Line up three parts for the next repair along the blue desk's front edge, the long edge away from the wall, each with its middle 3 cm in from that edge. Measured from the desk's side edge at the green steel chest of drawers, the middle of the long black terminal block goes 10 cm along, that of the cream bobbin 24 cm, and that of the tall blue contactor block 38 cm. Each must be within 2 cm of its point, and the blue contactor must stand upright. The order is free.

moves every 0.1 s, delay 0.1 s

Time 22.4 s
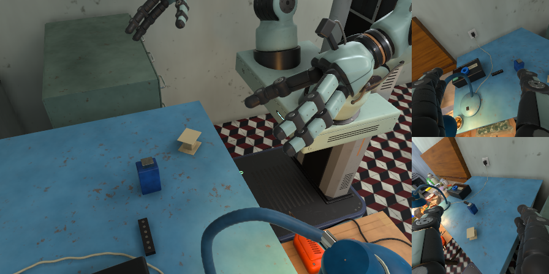C541 R465589467467545417422537551152t500408677i515590678m485590678e541507574 L525581359417547471485532594153t500592677i515409678m485409678e662530415

hold
R500503496501498501500t500504500i500497500m500497500
R499507491502496502500t500507500i500493500m500493500
R497513482503492503500t500510500i500490500m500490500
R495518473504488504500t500510500i500490500m500490500
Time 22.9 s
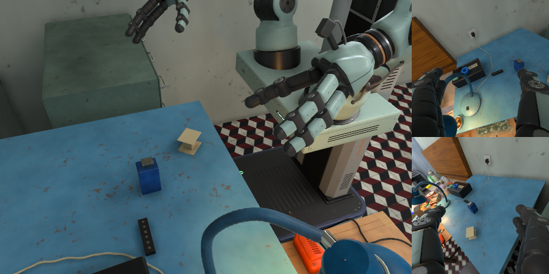C541 R465591464469546417420534548148t500414677i515585679m485585679e539507573 L525581359417547471485532594153t500592677i515409678m485409678e662530415

R495524467506485505500t500509500i500490500m500490500
R495526464506483506500t500507499i500490499m500490499
R495526463506483506500t500506499i500490499m500490499
R494527462507483506500t500506500i500490500m500490500
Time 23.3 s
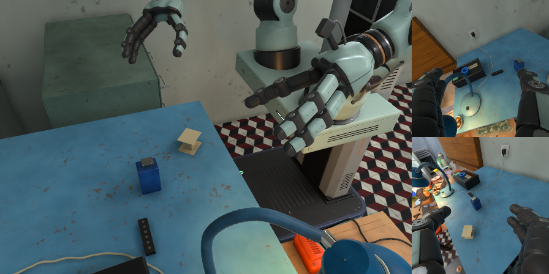C541 R463602450485551415408524531123t500425677i515571678m485571678e523509561 L525581359417547471485532594153t500592677i515409678m485409678e662530415

R494527462507483506500t500507500i500490500m500490500
R494526462506483507500t500508500i500489500m500489500
R494526462506483507500t500508500i500488500m500488500
R495526462507483506500t500508500i500495500m500495500
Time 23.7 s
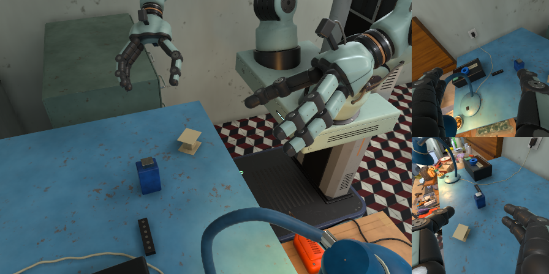C541 R461613433501559419401513508102t500434677i515558678m485558678e506516546 L525581359417547471485532594153t500592677i515409678m485409678e662530415

R495527462507483506500t500508500i500495500m500495500
R495526462506483506500t500509500i500497500m500497500
R494525463506484506500t500498500i500499500m500499500
R495524464506485506500t500506500i500492500m500492500
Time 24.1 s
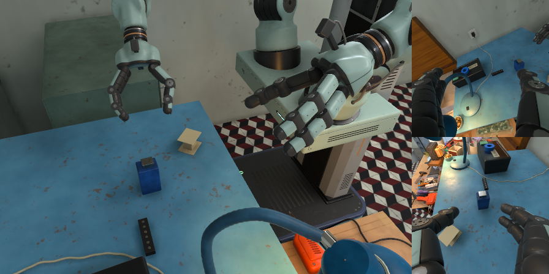C541 R460625417516567427402505483086t500443677i515552678m485552678e496526526 L525581359417547471485532594153t500592677i515409678m485409678e662530415

R496520471505487506500t500499500i500499500m500499500
R498515479503491504500t500504500
R499508488502495502500t500505500i500498500m500498500
R499503495t500503500i500501500m500501500
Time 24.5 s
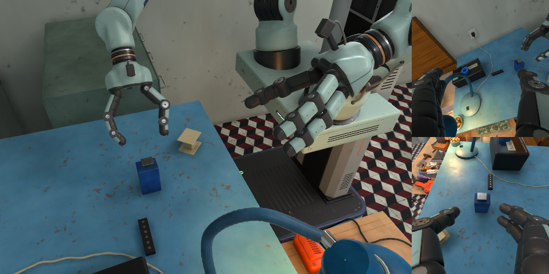C541 R458633406523573436406501467083t500445677i515550678m485550678e492536510 L525581359417547471485532594153t500592677i515409678m485409678e662530415

R499500499500500501500
hold
hold
R501504495t500502500i500498500m500498500
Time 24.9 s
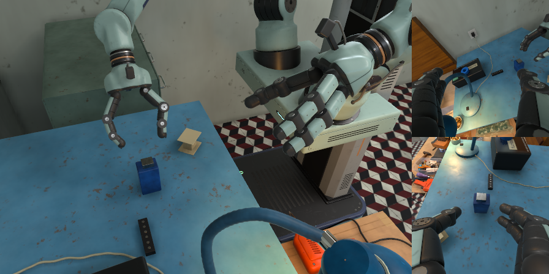C541 R458633406523573436406500466080t500447677i515550678m485550678e492537508 L525581359417547471485532594153t500592677i515409678m485409678e662530415

R503510490t500505500i500495500m500495500
R504517484499501500500
R505522481t500505500i500495500m500495500
R506523481t500505500i500496500m500496500
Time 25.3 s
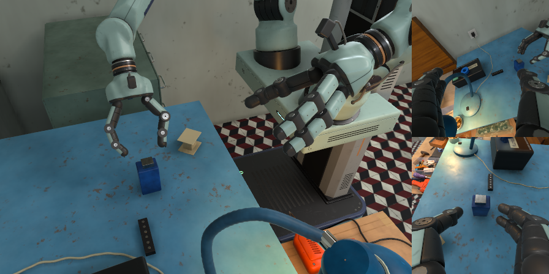C541 R459638401523573435406500467072t500452677i515546678m485546678e491539505 L525581359417547471485532594153t500592677i515409678m485409678e662530415

R506520482t500508499i500494499m500494499
R505516485t500501500i500499500m500499500
R503513488t500505500i500496500m500496500
R503509492t500498500i500501500m500501500
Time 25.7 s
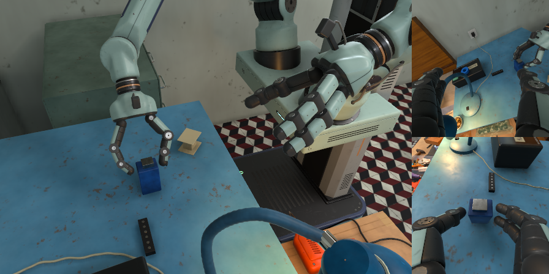C541 R462646394523573435406500467063t500457676i515542678m485542678e489546499 L525581359417547471485532594153t500592677i515409678m485409678e662530415

R502506495t500499500
R501503498i500501500m500501500
hold
hold
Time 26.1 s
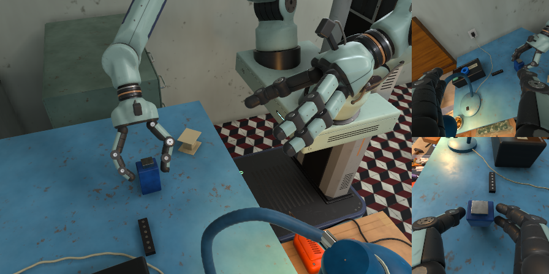C541 R462649392523573435406500467063t500457676i515542678m485542678e489548497 L525581359417547471485532594153t500592677i515409678m485409678e662530415

Rt500502500i500499500m500499500
R500500500t500505500i500495500m500495500
hold
Rt500505500i500495500m500495500
Rt500505500i500495500m500495500
Rt500505500i500495500m500495500
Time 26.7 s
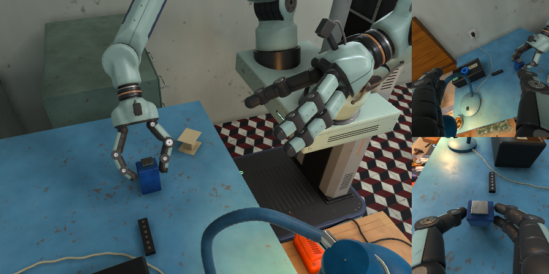C541 R462649392523573435406500467054t500461677i515538678m485538678e489548497 L525581359417547471485532594153t500592677i515409678m485409678e662530415

Rt500505500i500495500m500495500
Rt500499500i500495500m500501500
Rt500505499i500497500m500497500
Rt500510497i500494498m500493498
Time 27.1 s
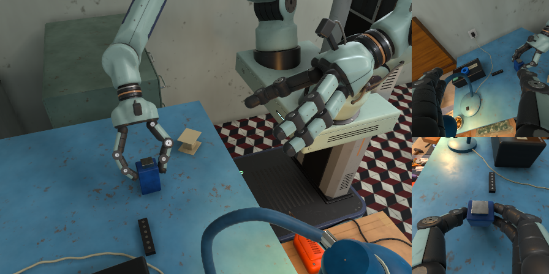C541 R462649392523573435406500467048t500464677i515534678m485535678e489548497 L525581359417547471485532594153t500592677i515409678m485409678e662530415

R500499500t500516496i500491498m500489498
R500494500t500514496e505495498
R501488500t500514497i500489498m500489498
R506481501
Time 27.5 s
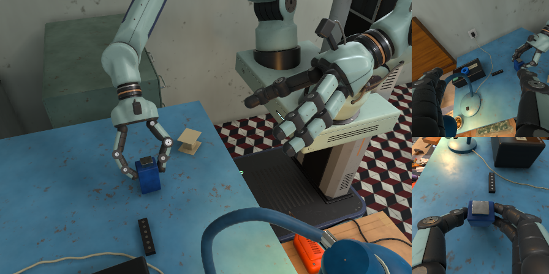C541 R462647392522573435406500467045t500466676i515534678m485534678e489547497 L525581359417547471485532594153t500592677i515409678m485409678e662530415

R513476502
R526477504500501500500
R539481505
R548488506
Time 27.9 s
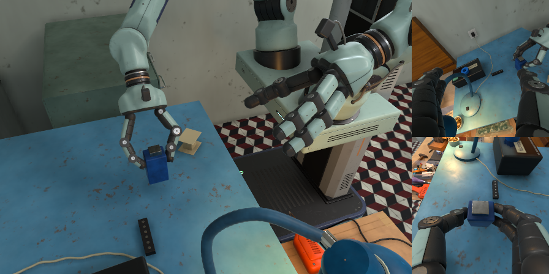C541 R470639393522573435405500468045t500466677i515534678m485534678e494540499 L525581359417547471485532594153t500592677i515409678m485409678e662530415

R550494506
R552498507
R552499507
R550501507
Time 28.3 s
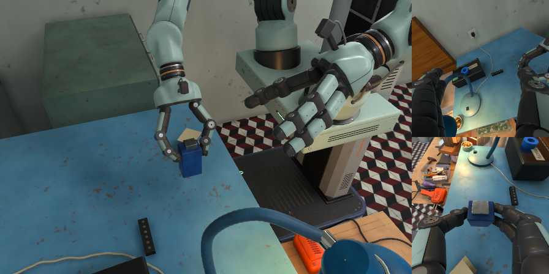C541 R492636395521573435405500468045t500466677i515533678m485534678e501530504 L525581359417547471485532594153t500592677i515409678m485409678e662530415

R546504506
R540507506
R534510505
R526515504
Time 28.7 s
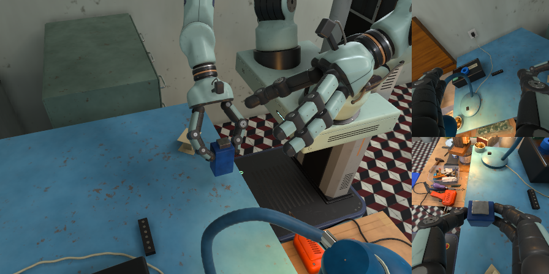C541 R510638398521573435405500468045t500466677i515533678m485534678e503527507 L525581359417547471485532594153t500592677i515409678m485409678e662530415

R519518503500501499500
R511517501
R505515501500500500500
R501512501
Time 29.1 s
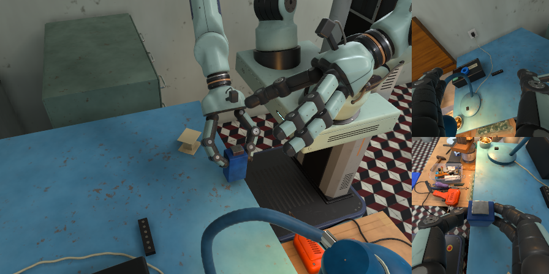C541 R517646399521573435405500469045t500466677i515533678m485534678e495533508 L525581359417547471485532594153t500592677i515409678m485409678e662530415

R500508500
R500504500
hold
hold
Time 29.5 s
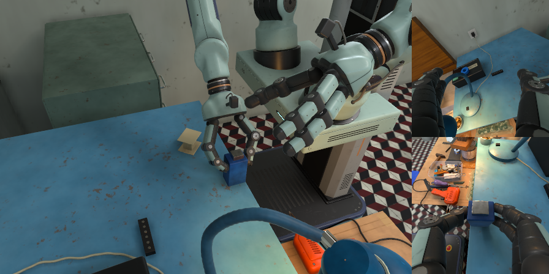C541 R517649399521573435405500469045t500466677i515533678m485534678e491537508 L525581359417547471485532594153t500592677i515409678m485409678e662530415

Rt500510497i500492498m500492498
Rt500503499i500497499m500497499
Rt500499500i500501500m500501500
hold
Ri500501500m500501500
Rt500499500i500501500m500501500
Rt500497500i500503500m500503500
Rt500494500i500505500m500504500
Rt500496500i500503500
Rm500501500
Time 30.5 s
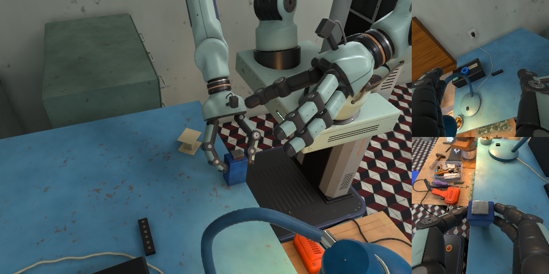C541 R517649399521573435405500469053t500462677i515537678m485538678e491537508 L525581359417547471485532594153t500592677i515409678m485409678e662530415

R500499501t500499500i500501500m500501500
R499495504t500495500i500505500m500504500
R497490509t500492500i500508500m500508500
R493484517t500490500i500511500m500511500
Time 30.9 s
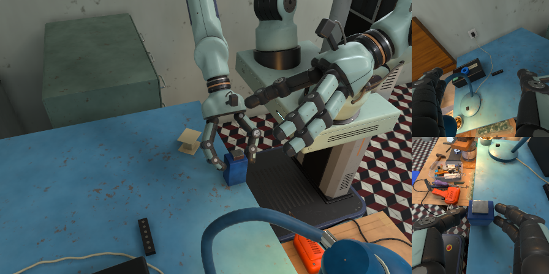C541 R517647400521573435405500469062t500457677i515541678m485541678e491536509 L525581359417547471485532594153t500592677i515409678m485409678e662530415

R489481524500502500500t500492500i500509500m500509500
R486482529502508500500
R484488530503514500500
R484493530503517500500
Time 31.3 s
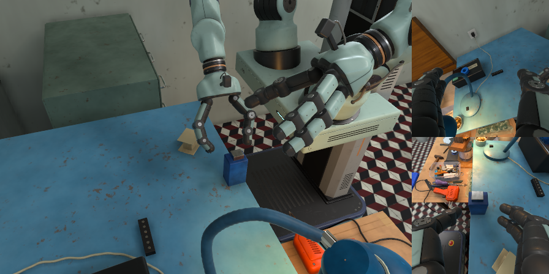C541 R512640410516574434403500476080t500448677i515551678m485551678e496528518 L525581359417547471485532594153t500592677i515409678m485409678e662530415

R483497530504518500500t500499500e493499532
R482499530504518499500e496499527
R482501529504518500500
R481503528504518500500
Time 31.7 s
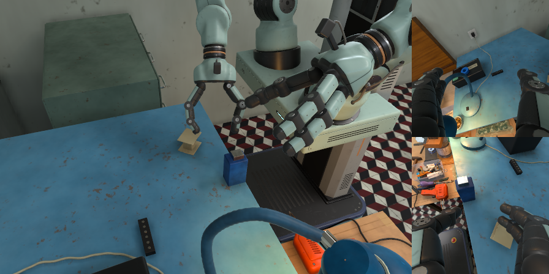C541 R504639423499577436400501503081t500447677i515551678m485551678e493527532 L525581359417547471485532594153t500592677i515409678m485409678e663530415

R481504528504518500500
R482505528503518500500
R483504526503517500500
R485504521503514500500
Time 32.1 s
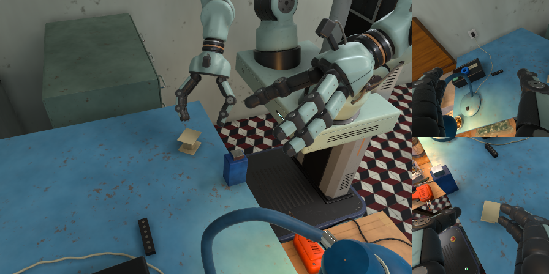C541 R496640435483580442404501529081t500447677i515551678m485551678e495525539 L525581359417547471485532594153t500592677i515409678m485409678e662530415

R489502515503511500500
R494502508
hold
R500500500
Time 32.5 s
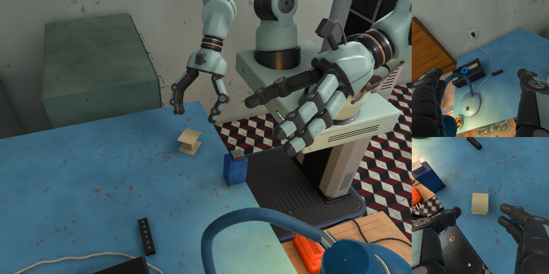C541 R491641441476581447409500541081t500447677i515551678m485551678e497523540 L525581359417547471485532594153t500592677i515409678m485409678e662530415

hold
hold
R499505497t500503500i500497500m500496500
R497510493t500505500i500495500m500495500
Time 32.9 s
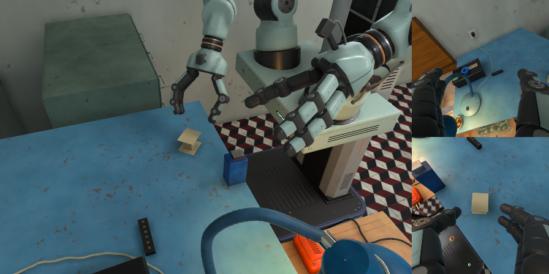C541 R491641440476581447409500541081t500447677i515551678m485551678e497523540 L525581359417547471485532594153t500592677i515409678m485409678e662530415

R495517489m500495500e479519487
R494521486t500505500i500495500m500495500
R494522486t500501500i500499500m500499500
R495519487t500505500i500496500m500496500
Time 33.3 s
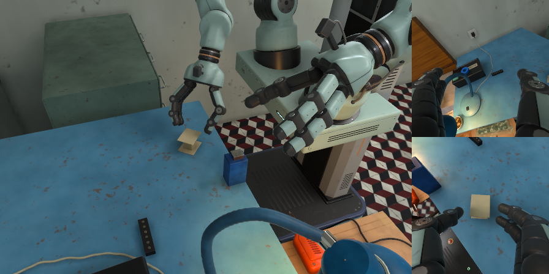C541 R489649436477582447409500540070t500453677i515546678m485545678e490529535 L525581359417547471485532594153t500592677i515409678m485409678e662530415

R496515490499500501500t500501500i500499500m500499500
R496512492t500503500i500498500m500498500
R497509494t500501500
R498506496
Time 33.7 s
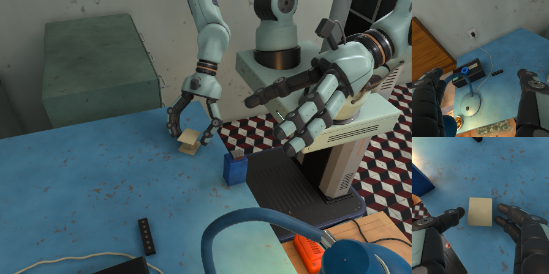C541 R488655431476581447409500541066t500455677i515544678m485544678e484537529 L525581359417547471485532594153t500592677i515409678m485409678e662530415

Ri500499500
hold
R500500500
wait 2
Rt500504500i500496500m500496500
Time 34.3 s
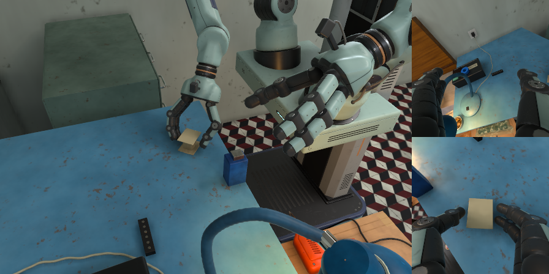C541 R487657430476581446409500541065t500456677i515544678m485543678e483538528 L525581359417547471485532594153t500592677i515409678m485409678e662530415

Rt500505500i500495500m500495500
Rt500505500i500495500m500495500
Rt500505500i500495500m500495500
Rt500505500i500495500m500495500
Rt500505500i500495500m500495500
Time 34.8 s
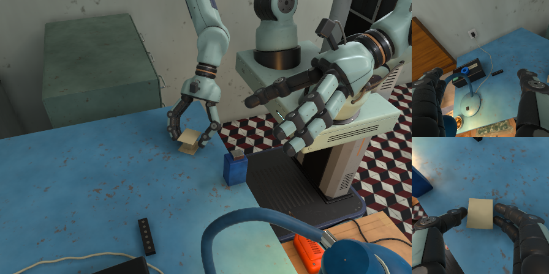C541 R487657431476581446409500541055t500461677i515538678m485538678e483538528 L525581359417547471485532594153t500592677i515409678m485409678e662530415

Rt500506500i500494500m500495500
Rt500506500i500494500m500495500
Rt500506500i500494500m500495500
Rt500501500i500499500m500495500
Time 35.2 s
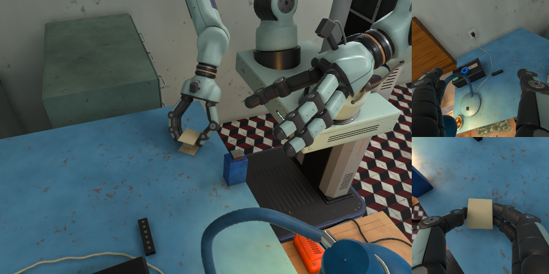C541 R487657431476581446409500541042t500468677i515532678m485532678e483538528 L525581359417547471485532594153t500592677i515409678m485409678e662530415

Rm500495500
Rm500495500
Rm500495500
Rm500495500
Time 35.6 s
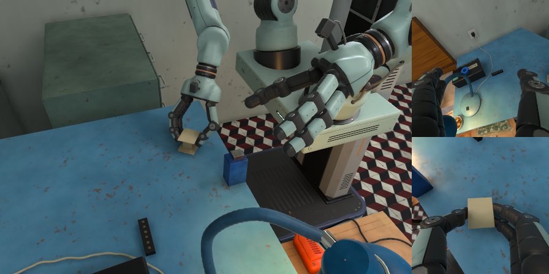C541 R487657431476581446409500541037t500469677i515531678m485526678e483538528 L525581359417547471485532594153t500592677i515409678m485409678e662530415

Rm500495500
Rm500495500
Rm500495500
Rm500494500
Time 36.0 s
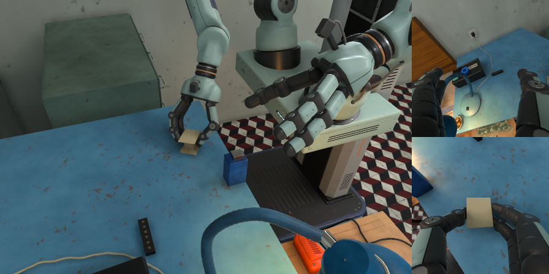C541 R487657431476581446409500541035t500469677i515531678m485521678e483538528 L525581359417547471485532594153t500592677i515409678m485409678e662530415

Rm500494500
Rt500502499i500498499m500499499
Rt500506498i500495498m500498498
Rt500510497i500493498m500495497
